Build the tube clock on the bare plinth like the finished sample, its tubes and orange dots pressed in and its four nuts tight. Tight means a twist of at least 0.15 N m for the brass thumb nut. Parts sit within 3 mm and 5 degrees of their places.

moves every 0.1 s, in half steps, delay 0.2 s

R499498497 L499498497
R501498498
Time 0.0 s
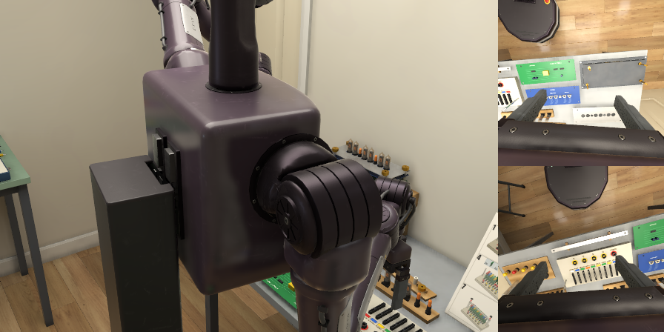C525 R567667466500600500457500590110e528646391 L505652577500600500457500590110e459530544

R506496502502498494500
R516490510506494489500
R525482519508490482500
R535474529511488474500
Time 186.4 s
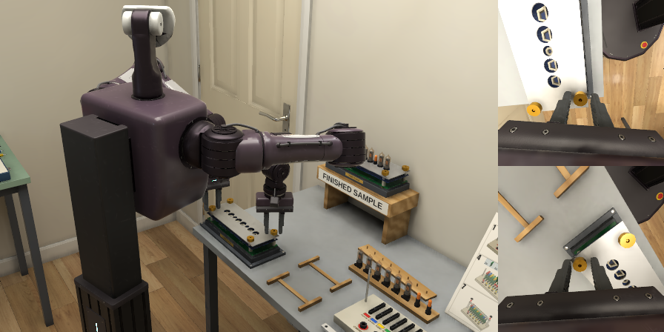C525 R520713594500600500401500487031e558617537 L470714631500600500414500449031e415604662

R501498498500398500500e497484509 L499500497500392500500
R499500497500398500500 L499498497500392500500
R498498499500400500500e496482511 L498498499502392501500
R498498499500400500500 L499498497500392500500
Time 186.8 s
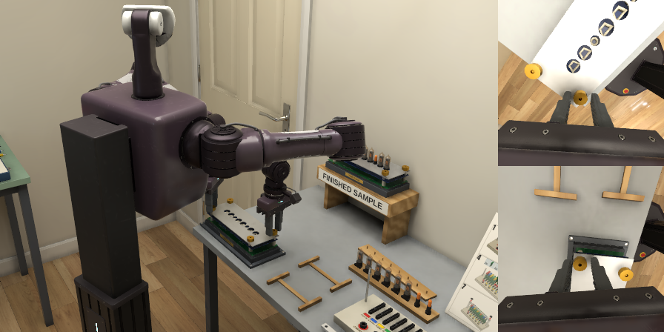C525 R520713594500600500439500421031e557613539 L470714630500600500478500402031e413610663

R498498499500398500500e496478511 L499498497500392500500e496518501
R499498497500398500500 L498500499500394500500
R499498497500398500500 L499500497500394500500
R498500499500400500500e494480511 L499498497502394501500e496518499
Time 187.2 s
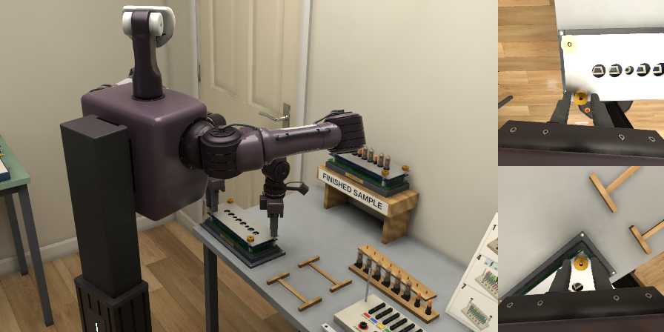C525 R520713594500600499511499401031e557608541 L470714631500600500557500418031e411615663

R498500499500400500500 L500498500502392501500e506494500
R499498497500398500500 L498500499500392500500
R499498497502398501500e500498500 L499498497500394500500e500506500
R500498500500398500500 L499498497500392500500e504494499
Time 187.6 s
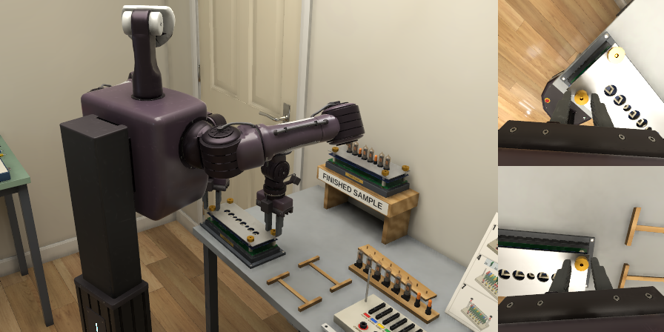C525 R520714594500600499578499437031e555604543 L470714631500600500599500486031e410617663

R500500500500400500500e498502506 L499500497500392500500
R498498499500398500500e501508498 L498500499500392500500e499508497
R499498497500398500500 L498498499500392500500e504494499
R499498497500398500500e499502502 L498498499502394501500
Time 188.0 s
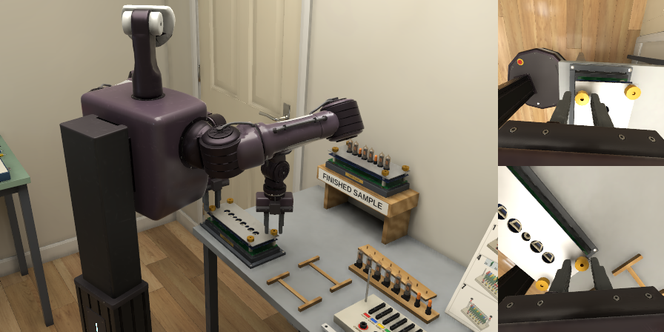C525 R520713594500600500600500510031e555603544 L470714630500600500578500563031e410618663

R499498497500398500500 L499498497500394500500
R499500497500400500500e500504500 L501500498500392500500e503498499
R498500499500400500480e499506502 L498500499500392500480
R498498499500398500500 L500498500500392500500e500504500
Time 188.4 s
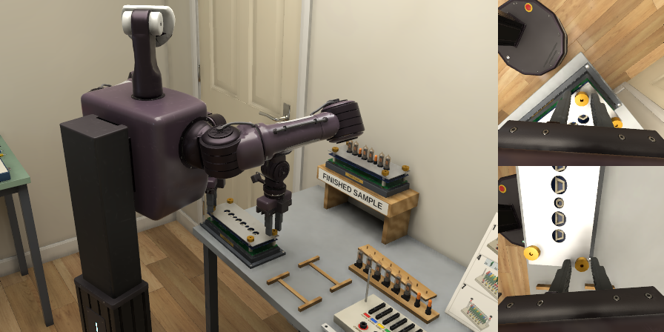C525 R520713594500600500564500577031e555603543 L470714630500600500507500600031e409618663

R498498499500404500500 L498498499500400500500
R498500499500442500500 L496500499500440500500
hold
hold
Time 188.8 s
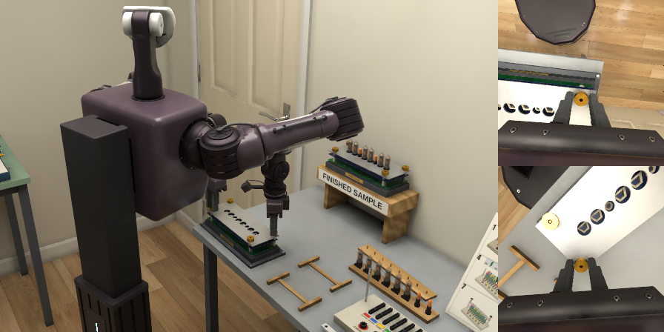C525 R520713594500600500493500600022e555601544 L470714631500600500433500575022e409619663

hold
R501500498500544500500 L499500497500546500500
R501500498500588500500 L499500497500590500500
R499500497500602500500 L499500497500606500500e511480499
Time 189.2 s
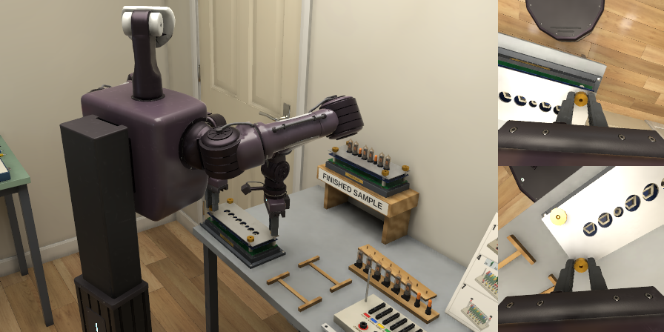C525 R520713594500600500486500599022e554601544 L470714631500600500427500569020e409619663

R499500497500602500500 L499500497500608500500
R499500497500600500500 L499500497500606500500
R499500496500600500500 L499500497500606500500e514480496
R497500495500602500500 L499500497500608500500
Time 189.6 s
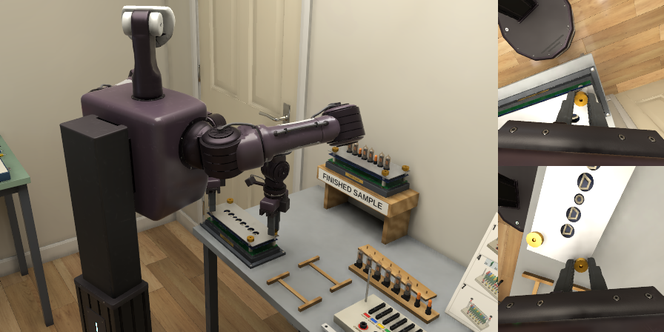C525 R520713594500600500554500584022e556606542 L470714631500600500493500600020e410616663

R497500495500602500500 L497500497500608500500
R497500495500600500500e501516496 L497500495500606500500e511480498
R496500494500602500500 L497500495500608500500
R496500494500602500500 L497500495500608500500
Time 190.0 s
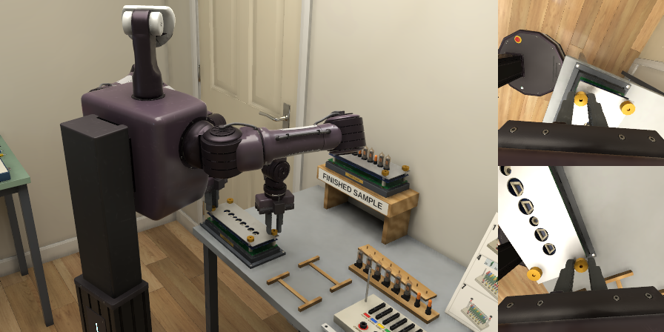C525 R520713594500600500598500522022e557611540 L470714631500600500568500573020e412611663

R496500494500600500500 L497500495500608500500e515478494
R494500494500602500500e501516496 L497500495500608500500
R493500496499602502500e501514496 L497500495500606500500
R493500496499600502500e501514496 L496500494500606500500
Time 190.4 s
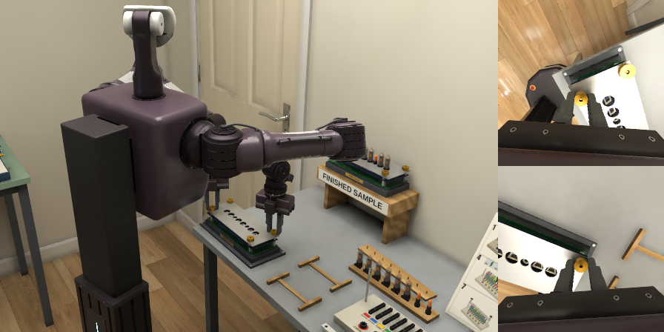C525 R521713594500600500585500448022e557615538 L470714631500600500600500500020e415606662

R493500496499600502500 L496500494500608500500e508490496
R492500497499602502500 L495500496499608502500e504500499
R492500497499602502500e499498502 L495500496499606502500e499508502
R492500497500600500500e501496503 L495500496499606502500
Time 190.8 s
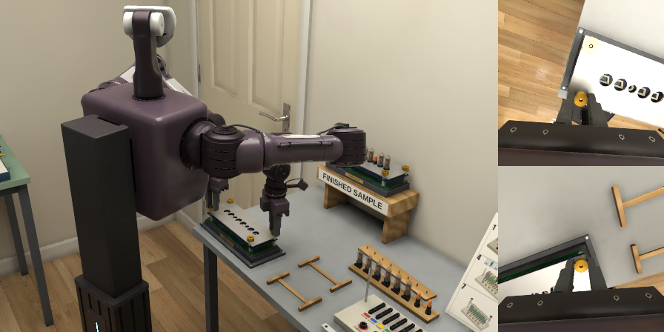C525 R521713594500600500524500403022e558617537 L470714631500600501568500427020e417601661

R492500499500600500500e500508500 L495500496499608502500e504498499
R492500499502602501500e500500500 L495500496499608502500e499508502
R492500499502602501500e498496506 L495500496499606502500
R494500500500602500500e499506504 L494500498499608502500e502504501
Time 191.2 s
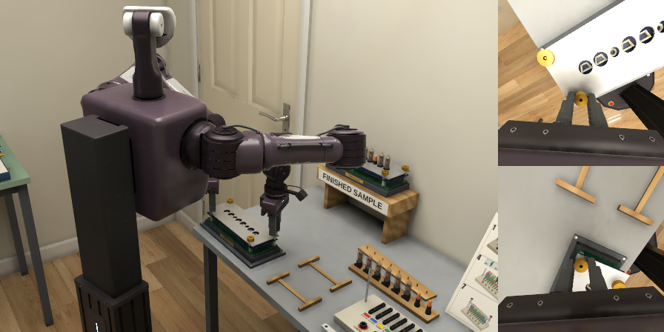C525 R521713594500600500449500414022e558618537 L470714631500600500493500400020e417601661

R494498500502602501500 L494500498499608502500
R493498502502600501500e501496503 L494500498499606502500e499502502
R495498503502600501510 L494500498499608502511e499504502
R495498503500602500509 L496500499499608502500
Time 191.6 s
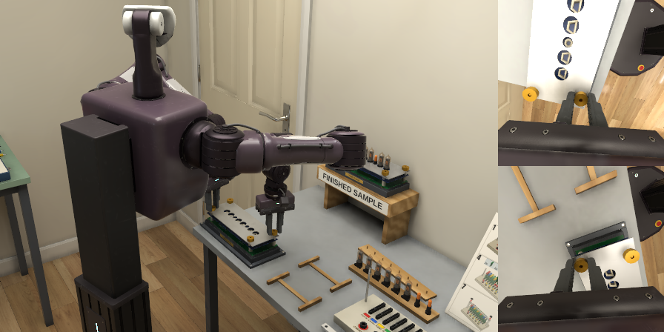C525 R520714593500600500403500475022e558619536 L470714631500600500422500437020e418601661

R496498501500596500500 L496500499499600502500
R497500501502558501500 L498498499500560500500
R498500499502510501500e499498502 L498498499500512500500
R498498499500454500500 L499498497500456500500
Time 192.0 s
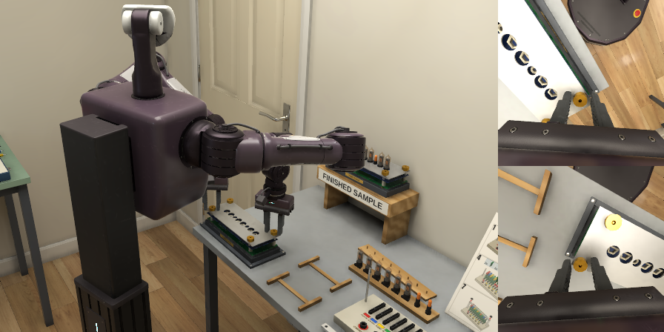C525 R520713594500600500413500549032e558620536 L470714630500600500401500512031e419600660

R498498499500412500500 L498498499500410500500
R498498499500394500500e499484508 L497500501500392500500
R499498497500392500500 L498500499500392500500
R498498499500392500500e499478508 L499498497500392500500e492524504
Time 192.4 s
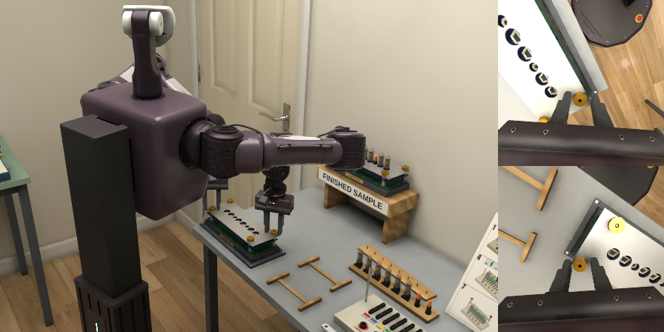C525 R520714594500600500403500524031e558619537 L470714630500600500401500485031e417602661

R498500499500392500500 L501498498501390498500
R499500497500392500500 L500498500503390499500
R499498497500392500500 L496500499500390500500e491522503
R498498499500392500500e496480513 L499500497500390500500
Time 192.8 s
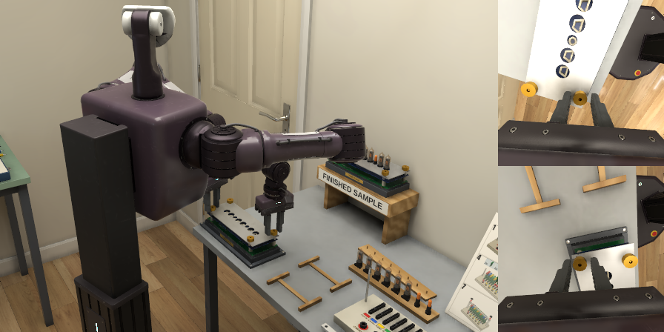C525 R520714594500600500417500444031e557614538 L470714630500600500445500417031e414607662

R498498499500390500500 L499498497500390500500
R499498497500390500500e496478511 L498498499500392500500
R499498497502392501500 L498500499500392500500
R498500499502392501500 L499500497500390500500
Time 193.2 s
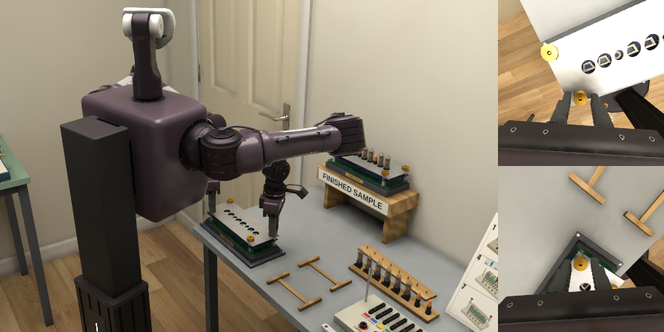C525 R520714594500600499485499401031e557610540 L470714630500600500525500403031e412613663

R499500497500392500500e492478516 L499500497502390501500
R500498500501392498500 L498498499502390501500
R500498500500392500500 L498500499500390500500e500502500
R499498497500392500500e499498504 L498500499500390500500e504494501
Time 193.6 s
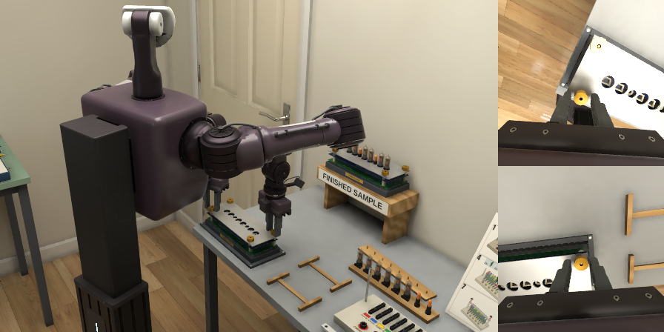C525 R520714594500600500563500422031e556606542 L470714630500600500589500454031e410617663

R499498497502392501500 L501498498500392500500
R499500497500390500500e501506498 L501498496500392500500e501500498
R498498499500392500500 L496498499502392501500e506490500
R498498499500392500500e499504504 L498498499502390501500
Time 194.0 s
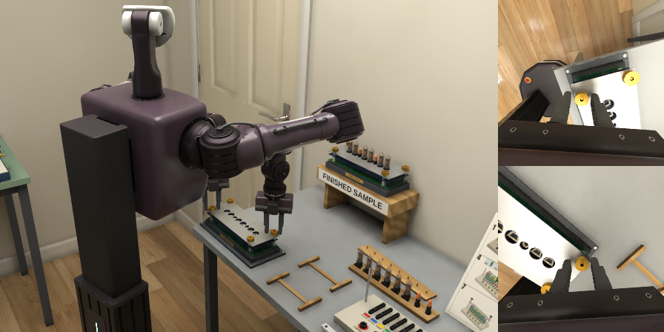C525 R520714594500600500600500494031e555603543 L470714631500600499594500535031e409618663

R498498499500392500500e501504498 L499498497500390500500e499504497
R499500497500392500500 L498500499500390500500e500500500
R499500497500390500480e499500502 L498500499500390500480
R498498499500392500500 L499498497501390498500e500500500
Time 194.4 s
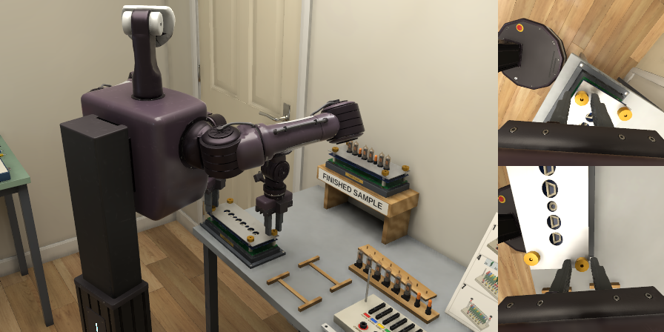C525 R520713594500600500572500570031e555604543 L470714630500600500537500593031e410618663

R501500498500400500500 L499500497500398500500e506490500
R500498500500438500500 L501498498500438500500
L498500499
hold
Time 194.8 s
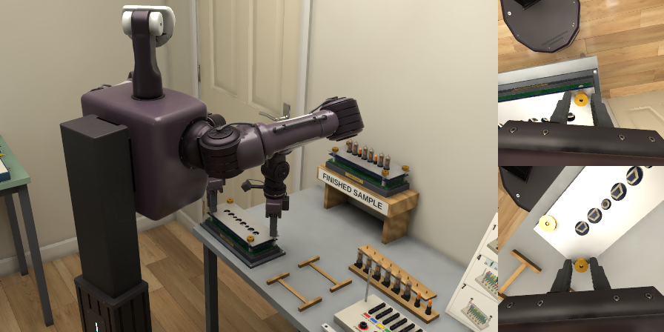C525 R520714594500600500499500600022e555601544 L470714631500600500457500590031e410617663

hold
hold
hold
R499500497500546500500 L499500497500548500500
R499500497500594500500 L499500497500594500500
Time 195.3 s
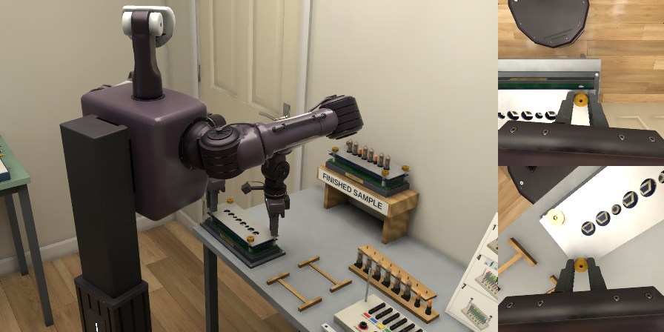C525 R520714594500600500490500600020e554601544 L470714631500600500450500586022e410617663

R499500497500608500500 L499500497500608500500e511476499
R499500497500608500500 L499500497500608500500
R499500497500610500500 L499500497500610500500
R497500497500610500500 L499500496500610500500e511482498
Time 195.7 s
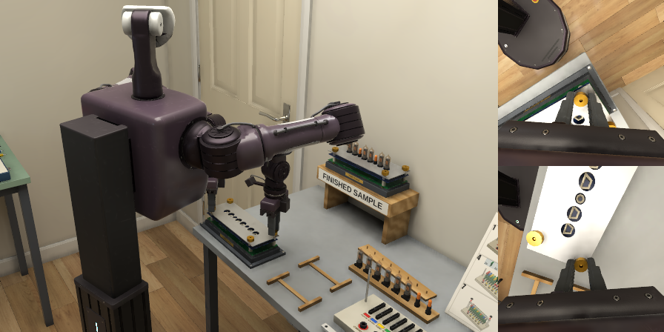C525 R520714594500600500553500585020e556605543 L470714631500600500513500599022e411614663

R497500497500610500500 L499500496500610500500
R497500497500610500500 L499500496500610500500e514476496
R497500497500608500500 L497500495500610500500
R495500496500608500500 L497498495500610500500
